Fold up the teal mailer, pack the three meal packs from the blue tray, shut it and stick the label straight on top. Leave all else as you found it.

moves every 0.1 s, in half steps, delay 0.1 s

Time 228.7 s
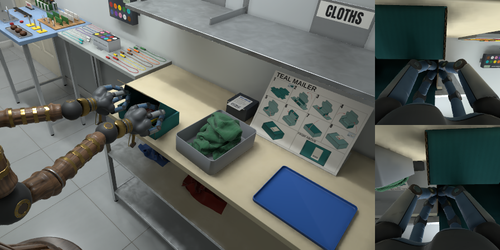C538 R475690510565519574457429556003t500488677i511500676m500511678r490499677e390656364 L433690546563519575438570534013t500517678i516499677m501484678r485501678e295656450

Lt500505500m499496501
L496498498t500502501i502500501r497500501
L491496493t500500501r500500501
Rt501517489r525510483 L480494482502502500500
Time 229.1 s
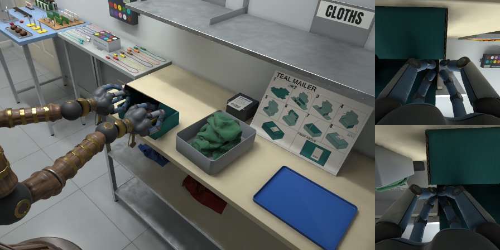C538 R475690510565519574457429556003t500488677i511500676m500511678r490499677e390656364 L432690545563520575438570534020t500521679i519500678m501481679r480500679e294656450

Rt501517489 L469490471500502502500
Rt501517489 L461484466498502504500
Rt501517488m496468475 L460482476495502506500
Rt501517488 L472482499489502509500
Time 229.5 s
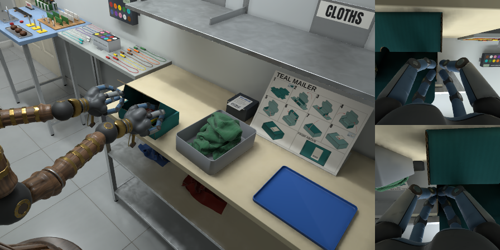C538 R475690510565519574457429556004t500488677i511500676m501511678r489499677e390656364 L423687539564524573436569534020t500520679i519500678m501481679r481500679e284656447

Rt501517489r524511483 L482480520485502511500
L485478529483504512500e500500518
Rt501517488i472498478r525511482 L485476531480504516500
Rt501517489 L485476531478504516500
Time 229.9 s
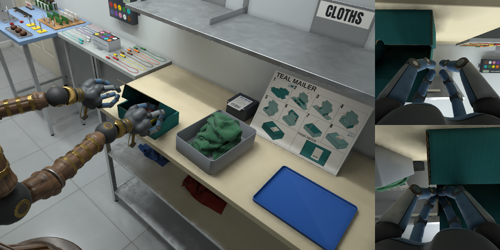C538 R475690510565520574457429556003t500488677i511500676m501511678r489499677e390656364 L421683544562538568430566527020t500520679i519500678m500481679r481500679e283655450

L482474536474502518500
Rt501517488i471498478m496467474 L480470542472504521500
Rt501517488 L482468544470506523500
Rt501517488 L482470544470504523500
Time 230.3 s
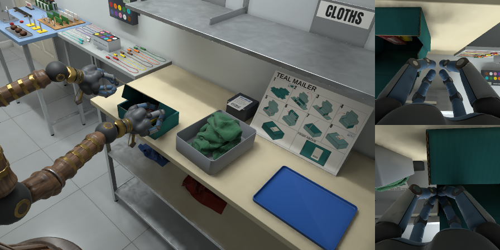C538 R475690510565519574457429556003t500488677i510500676m501511678r489499677e390656364 L416677554556563554420558515020t500520679i519500678m500480679r481500679e294656453

Rt501517489 L492474543470502523500
Rt501518488m496466473 L506480543471502525500
Rt501518489r526512482 L526488541471500527500
Rt501518489 L541496536471498527500e638458564
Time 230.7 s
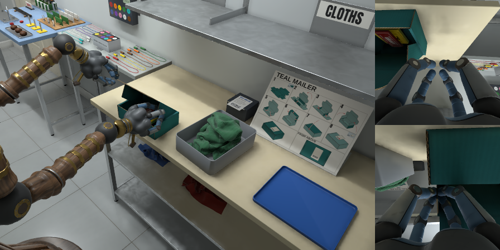C538 R475690510565520574457429556003t500488677i510500676m501511678r489499677e390656364 L418675562546580539412547506020t500520679i519500678m500480679r481500679e320653460

Rt501517489 L549498537473498528500e627448573
Rt501517489m496467474r525512483 L548500539473498528500
Rt501516489i472498479r524512483 L555500532473498528500
Rt501516490i473498480m496468475r523512484 L562502524475498528500
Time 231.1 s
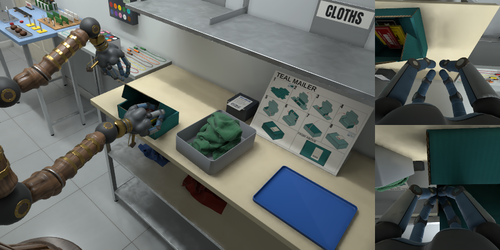C538 R475690510565520574457429556003t500488677i510501676m501511678r489500677e390656364 L430676570525595519403526497020t500520679i519500678m500480679r481500679e347639476

Rt501515490 L574506499480498522500
Rt501515490m495468476 L587510472486498519500
Rt501515490i474498481m495469476r522513485 L591514455493498513500
Rt501515490 L592514447495500510500
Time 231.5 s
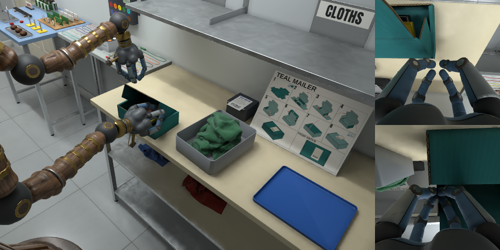C538 R475690511565520574457429556004t500488677i511501676m501511678r489500677e390656364 L447679565512599510401513494020t500520679i519500678m500480679r481500679e365624484

Rt501515490 L588516444495500508500
Rt501515491 L588516444497500508500
Rt501515491 L572516447497500506500
Rt501514490 L553516449
